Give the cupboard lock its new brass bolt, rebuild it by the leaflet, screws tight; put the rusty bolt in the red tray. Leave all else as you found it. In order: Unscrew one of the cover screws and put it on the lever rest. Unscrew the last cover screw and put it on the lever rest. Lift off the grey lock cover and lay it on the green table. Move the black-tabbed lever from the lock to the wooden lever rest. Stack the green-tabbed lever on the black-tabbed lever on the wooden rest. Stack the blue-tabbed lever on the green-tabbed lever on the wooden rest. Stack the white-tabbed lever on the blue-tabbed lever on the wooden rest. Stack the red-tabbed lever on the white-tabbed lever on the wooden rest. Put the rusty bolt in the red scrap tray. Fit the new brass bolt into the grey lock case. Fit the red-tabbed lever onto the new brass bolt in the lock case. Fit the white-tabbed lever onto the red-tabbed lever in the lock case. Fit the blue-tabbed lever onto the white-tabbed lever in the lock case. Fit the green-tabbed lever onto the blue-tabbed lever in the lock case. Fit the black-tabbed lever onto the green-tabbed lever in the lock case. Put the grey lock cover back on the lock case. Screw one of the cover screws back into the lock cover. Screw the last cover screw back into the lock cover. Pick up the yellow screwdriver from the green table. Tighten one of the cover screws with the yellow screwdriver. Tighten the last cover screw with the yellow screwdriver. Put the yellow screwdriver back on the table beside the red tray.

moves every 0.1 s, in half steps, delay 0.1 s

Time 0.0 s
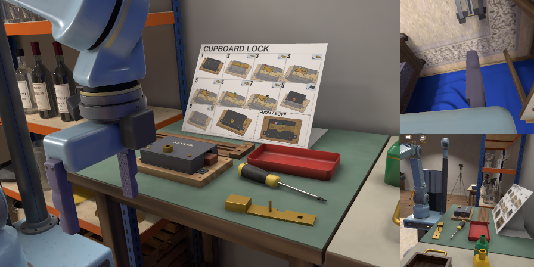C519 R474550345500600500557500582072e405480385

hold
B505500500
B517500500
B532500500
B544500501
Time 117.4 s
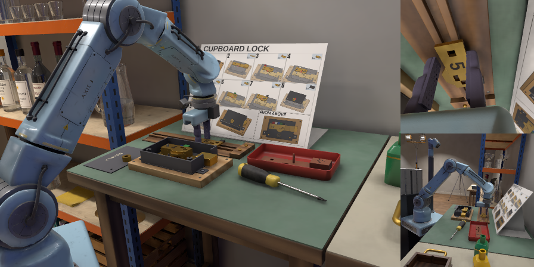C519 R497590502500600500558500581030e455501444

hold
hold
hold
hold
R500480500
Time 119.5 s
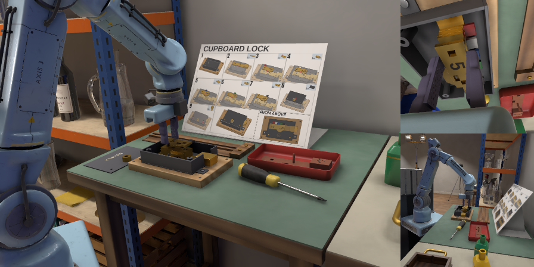C519 R476578473500600500558500581029e433483420

R500514500
R500508500
hold
hold
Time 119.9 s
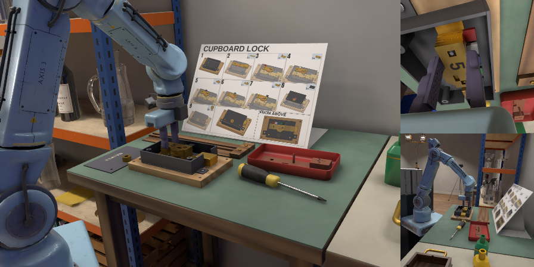C519 R476581473500600500558500581029e434484421

R500500500
hold
hold
hold
R500500500500500500510
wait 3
R500498500
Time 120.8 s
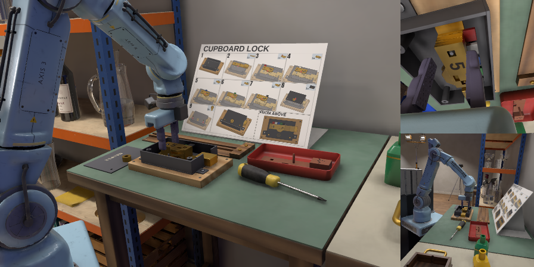C519 R476581473500600500558500581040e434484421

R501492503
R494484505500490500493
R475480505500468500500
R455482509500444500500
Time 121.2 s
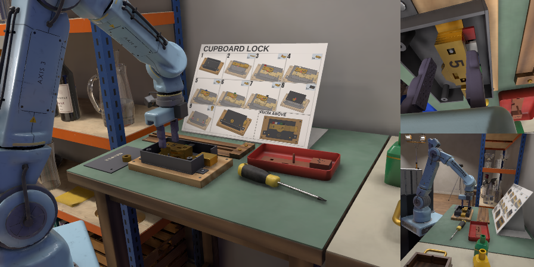C519 R476579473500600500556500583039e434483420

R440490513498426499500
R431498514498414499500
R426500515500410500500
R426500515500410500500
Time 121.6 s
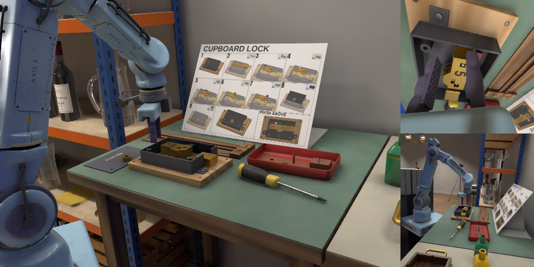C519 R464577476500600500506500600033e429481417

R424498516500408500500
R428502516500412500500
R433512513500418500500
R446524511499434502500
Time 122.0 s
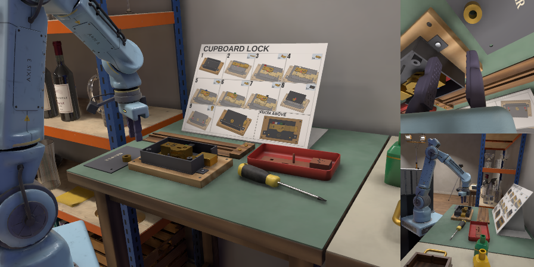C519 R447577479501600500441500581033e424480416

R471532506499464502500
R489532501500486500500
R497518501
hold
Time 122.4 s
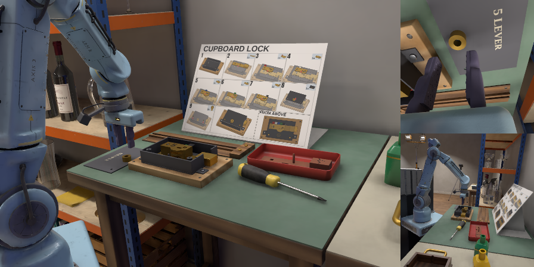C519 R440583480500600500418500558033e425481419

hold
hold
R501516498
R501532498
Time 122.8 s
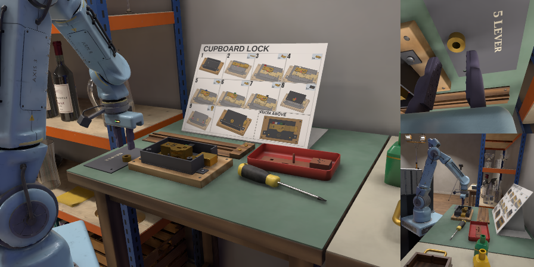C519 R440584480500600500418500558033e425481419

R500542500
R500538500
R503524499
R503508499502502501500
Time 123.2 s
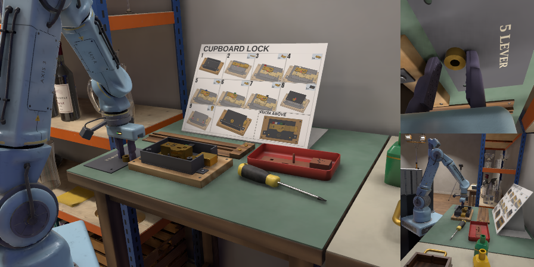C519 R440592480500600500418500558033e429483424

hold
R501500498500500500500
hold
R500500500500500500468
hold
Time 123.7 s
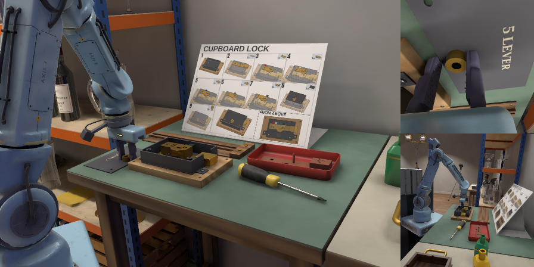C519 R440592480500600500419500558033e429483424

hold
hold
hold
hold
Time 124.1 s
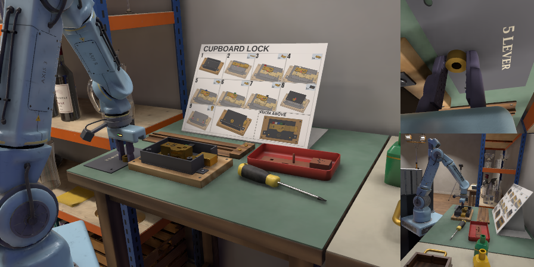C519 R440592480500600500419500558024e429483424

hold
hold
R500482500
R500460500
R500436500
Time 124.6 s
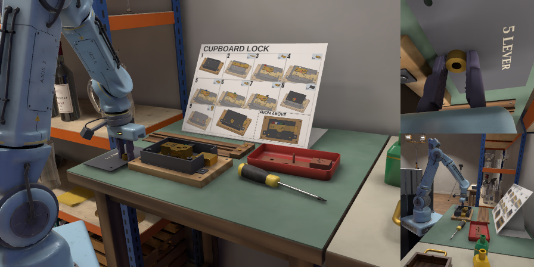C519 R440590480500600500419500558024e429483423

R504420499500504500500
R520426489500524500500
R536446478500546500500
R554472467499568502500
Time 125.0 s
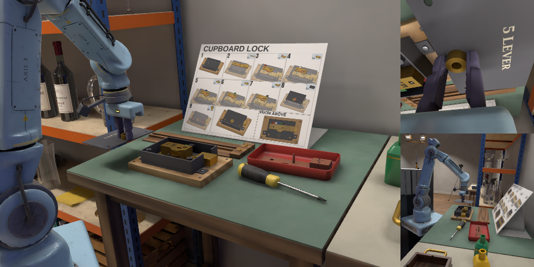C519 R443575478500600500426500568024e422480415

R565490459499582502500
R572498457500588500500
R569498459501588498500
R567498458500588500500
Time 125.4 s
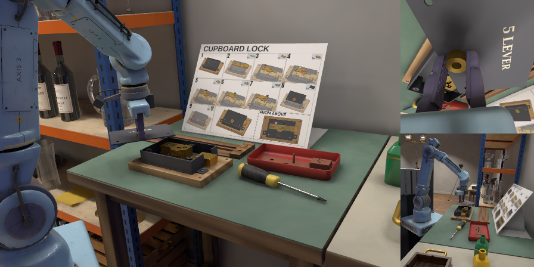C519 R457573470500600500480500598024e421479411

R567498458500586500500
R562498461500580500500
R555502465500570500500
R539512476501548498500
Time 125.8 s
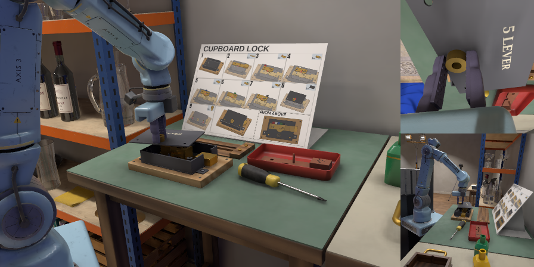C519 R472573461500600500543501590024e424480410

R521522488503526499500
R506516495
R501504498500502500500
hold
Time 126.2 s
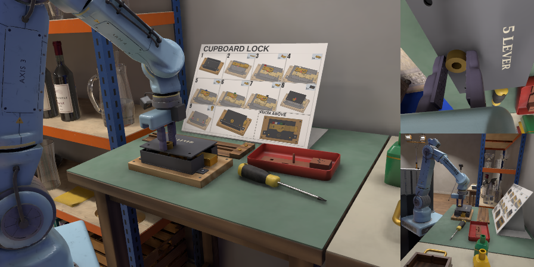C519 R476577458500600500558500581024e428480411

hold
R499502502
R499508502
R500510500
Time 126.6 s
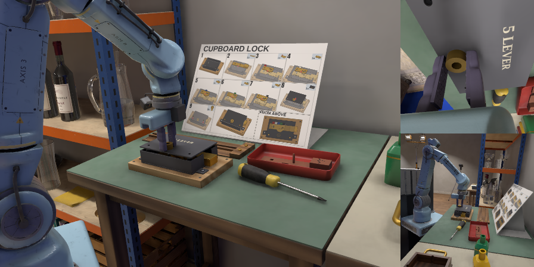C519 R476577458500600500558500581024e428480411

R500508500
hold
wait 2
R500502500500498500510
hold
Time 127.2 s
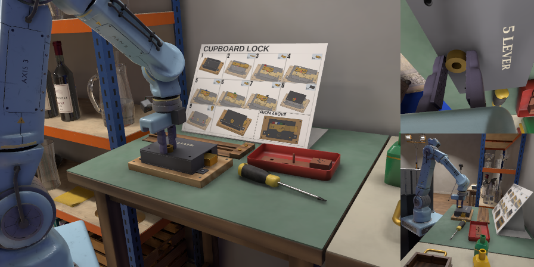C519 R476579458500600500558500581024e429481412

R500502500500500500500
hold
R500490500
R503474503500498500500
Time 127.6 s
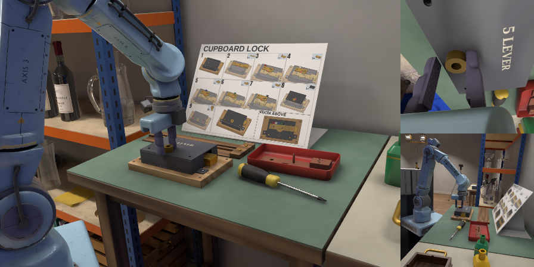C519 R476579458500600500558500582034e429481412

R522470511500480500483
R547480523500450500500
R570490532500426500500
R581496535500414500500
